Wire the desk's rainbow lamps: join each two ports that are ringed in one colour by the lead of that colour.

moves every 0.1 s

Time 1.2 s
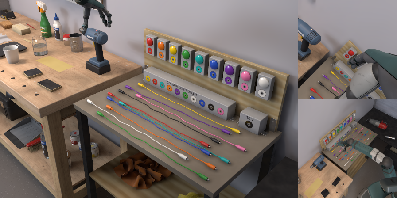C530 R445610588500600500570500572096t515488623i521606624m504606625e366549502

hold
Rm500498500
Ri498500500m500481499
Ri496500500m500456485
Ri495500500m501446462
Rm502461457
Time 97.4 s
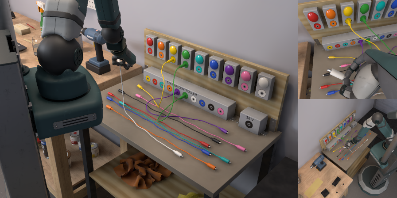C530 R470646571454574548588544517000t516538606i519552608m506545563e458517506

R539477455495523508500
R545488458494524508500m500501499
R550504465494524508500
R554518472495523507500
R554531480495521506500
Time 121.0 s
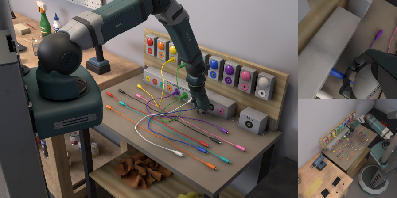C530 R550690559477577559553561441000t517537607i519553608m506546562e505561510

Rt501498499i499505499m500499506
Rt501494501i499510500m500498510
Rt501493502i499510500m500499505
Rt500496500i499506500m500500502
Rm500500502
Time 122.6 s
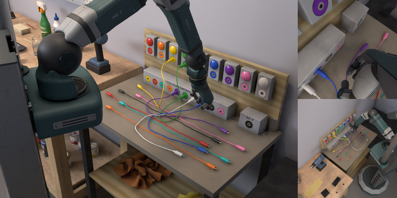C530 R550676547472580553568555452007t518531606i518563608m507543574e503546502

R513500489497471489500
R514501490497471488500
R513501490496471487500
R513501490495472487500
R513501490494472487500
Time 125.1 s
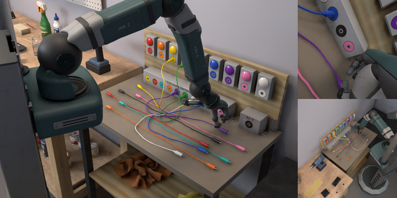C530 R573692526525595480562500579007t518531606i518563608m507543574e514559496

R499518500
R500516500
R500510500
hold
hold
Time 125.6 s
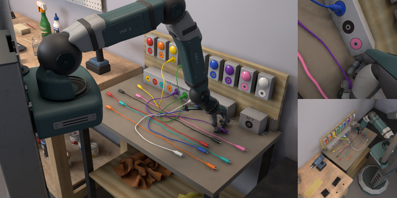C530 R573697527525595480562500579007t517531606i518563607m507543574e515564496

R499501499500500500500
hold
Ri500501501
hold
Rt500505500i500496501
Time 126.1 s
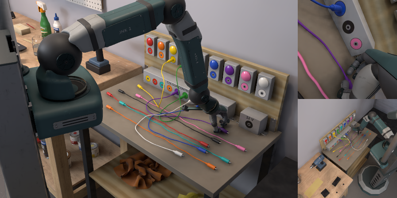C530 R573697527526595480562500578007t517531606i518563607m507543574e515564496

hold
Ri500495500
Ri500495500
Rt500501500i500495500
Rt500499500i500496501
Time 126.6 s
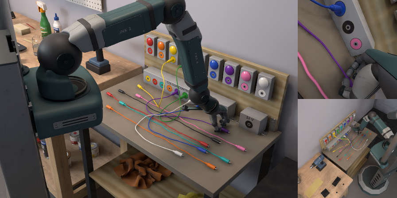C530 R573697527526595480562500578000t517536606i519556607m507543574e515564496

Rt500496500i500496501
Rt500501499i500499499m500500499
R500502499t501506497i501496497m500500497
Rt502511495i502492495
R499498499m500500497
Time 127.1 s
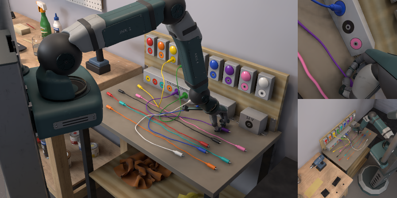C530 R573697527526595480562500578000t518537605i520554606m507543572e515564496

R498491498m500500497
R498484497t501507497i500493497m500500497
R498480497t500505498i499496498m500500497
R498483498t500503499i499497499m500500497
R499490499m500500497
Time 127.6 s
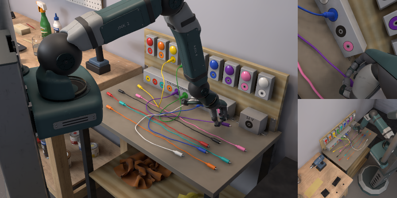C530 R572689525526595480562500578000t517537606i519554608m507543567e514558495

Rt501504499m500500497
Ri501496498m500500497
hold
Rm500501499
R500499500
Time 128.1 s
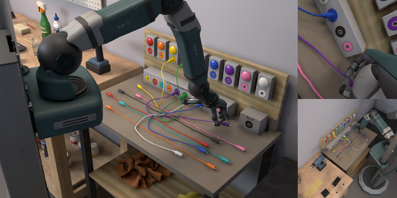C530 R572689525525595480562500578000t517537606i519554608m507544563e513557495

R497488497
R494474495499499500500
R493467499493492500500
R494470505487484500500
R497476510483478500500m500501499
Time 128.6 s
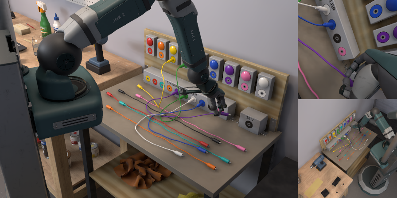C530 R569676525530592473550510586000t517537606i519554608m507544563e509546494

R498481512483477500500
R498483513483476501500
R498484513484476501500
R497484513484475501500
R497484512485475500500
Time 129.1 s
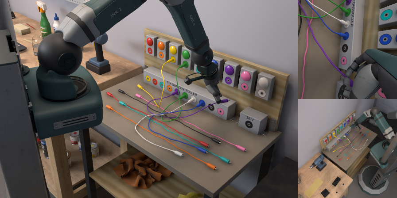C530 R569668532544582463510537593000t517537606i519554608m507545562e504541496

R498483511486474501500
R498483512486474501500
R498483512486474501500
R498484511487474502500
R501487512488475502500
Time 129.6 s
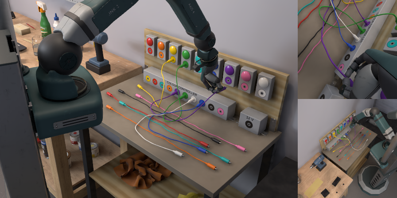C530 R568659538559574468469557576000t517537606i519554608m507545562e500538498

R505491515490478502500
R511497517494486501500t501505498i501495498
R515502518t501506497i501494497
R512504512500499500500t501507497i501493496
Rt501506497
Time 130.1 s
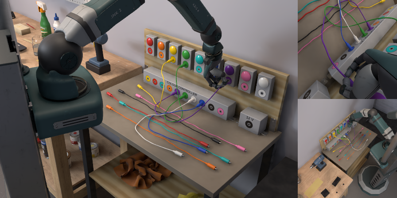C530 R574658545563573473456562565000t517538606i519553608m507545562e502544502

R501500500i501494497
Rt501504498i501495497
hold
hold
R500499502498499502500
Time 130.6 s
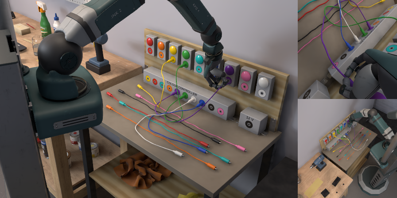C530 R574658545563573473456562565000t518537606i520553608m507545562e502544502

R499498503496498505500
R499497504495498506500
R499498504495498506500
R500498503497499504500
hold
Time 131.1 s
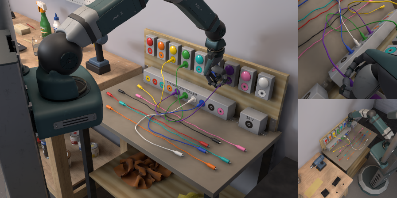C530 R573657547557576470448562559000t518537606i520553608m507545562e503548504

hold
hold
hold
R499501500501500499500
R500501501
R502500502
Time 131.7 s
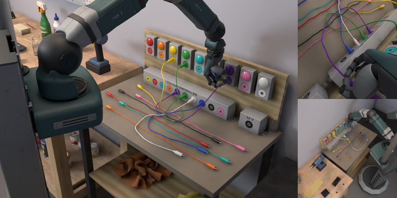C530 R573657547558576470449562559000t518537606i520553608m507545562e503548504

R503499503
R503500503
R502500502
hold
Rt500505498i500495497
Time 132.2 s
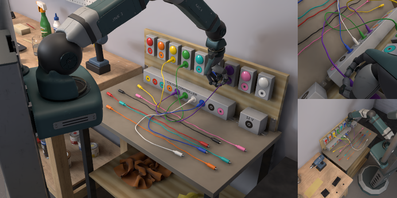C530 R574657548558576470449562559000t518537606i520553608m507545562e503549504

Rt500506497i500494496
Rt501508496i501492495
R502500502t502509496
R503500503t502510495i502491494
R504500503i501490494
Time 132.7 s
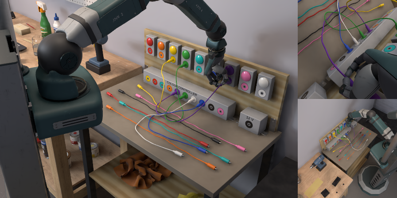C530 R575657548558576470449562559000t518538606i520553608m507545562e504550505

R504499504
R505499504
R505500504
R505500505
R505500505
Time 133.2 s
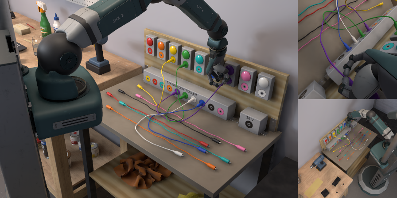C530 R576657549558576470449562560000t520538606i524552608m507545562e504551505

R505501505
R505500505
hold
R504500503
R501500501
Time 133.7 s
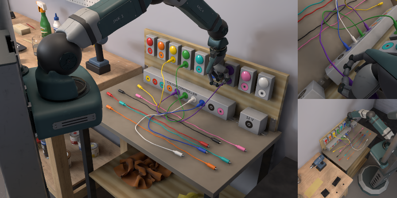C530 R576657550558576470449562560000t520538606i524552608m507545562e504552505

R499500498
R498500497
R497500497500500500500
hold
hold
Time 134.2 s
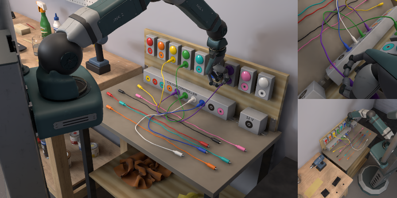C530 R576657549558576470449562560000t518538606i524552607m507545562e504550505

hold
R499501499t501511494i497492495
Rt501507496i497496497m500499503
R499500499t500499500i496504499m500498507
Rt501494500i497510500m500499507
Rt501492501i498510500m500499508
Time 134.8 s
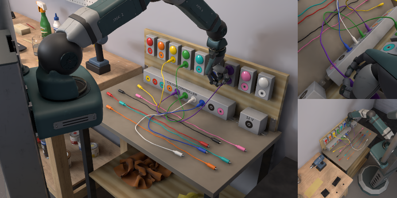C530 R575657549558576470449562560000t517536606i519557607m507543569e504550505

Rt501494500i498507500
Rt500498500i499502500m499500504
hold
hold
hold
R493489500
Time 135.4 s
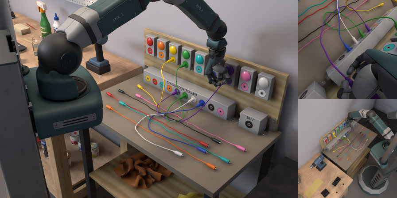C530 R575657549558576470449562560007t518531607i518563608m506543574e504550505

R484477500
R471467500502503500500
R460467501504507500500
R453481511507516500500
R449498523511523500500
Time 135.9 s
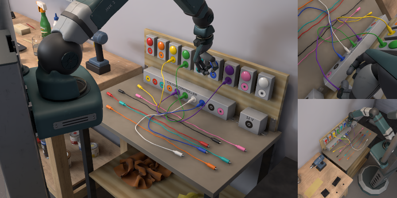C530 R559644550555577469456559568007t518531607i518563608m506543574e493533502

R447508531514527501500
R446509532515528503500
R446509531516528504500
R446510531517527506500
R446513531517526507500
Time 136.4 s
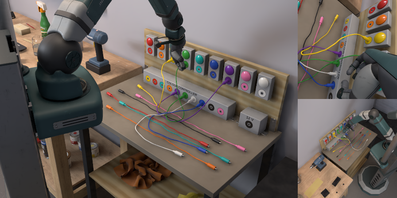C530 R532649565535588469494535593007t518531607i518563608m506543574e481528507

R447516531517525509500
R448519530517524510500
R449521529517523511500
R449524527517523512500
R450527526517522514500
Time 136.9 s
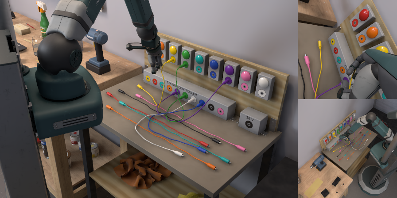C530 R505660580508599487531510595007t518531607i518563608m506543574e473531515

R451529526517521515500
R451529526517520516500
R451529526517519517500
R453531525516518518500
R459534522513515517500
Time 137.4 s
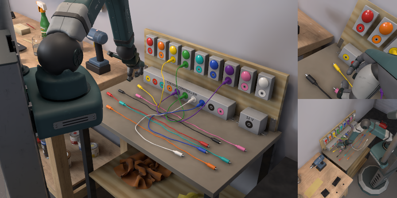C530 R482673593482597515558498581007t518531607i518563608m506543574e466544528

R467537517510511514500
R479536511506506508500
R490532506
R497520502501500501500
hold
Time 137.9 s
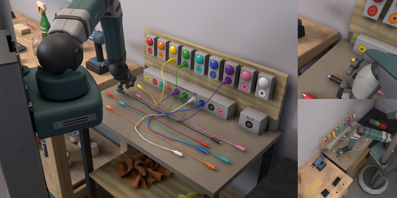C530 R470691600469591529569500573007t518531607i518563608m506543574e462560536

hold
hold
R501500500
R501501500
R501506500
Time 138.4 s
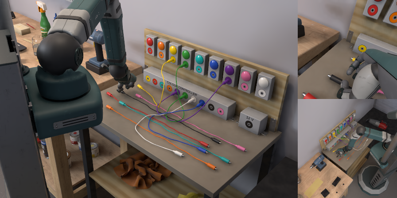C530 R470691600470591529569499573007t518531607i518563608m506543574e462561536

R500513500
R500516500
R501515500500500500500
R501510500
hold
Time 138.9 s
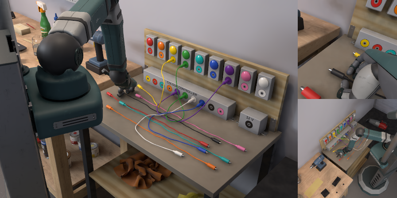C530 R470697600470591529569500573007t518531606i518563608m506543574e463567538

hold
Rt499505500i500495500
hold
hold
Ri501495500
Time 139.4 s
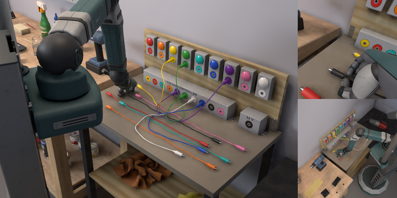C530 R470697600470591529569499573001t518535606i518559608m506543574e463567538

hold
Rt500501500i501495500
Rt500497500i500495500
Rt500499500i500499500
Rt500504498i500497498m500500498
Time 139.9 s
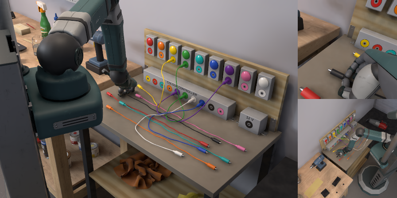C530 R470697601470591530569499573000t518534606i519554608m506543574e463567538

Rt501508496i501495496m501500497
R499500499t500509496i501493496m501500497
R499493498t501509496i502492496m500500497
R498485497t500507497i501493497m500500497
R498480498t500504499i500496499m500500497
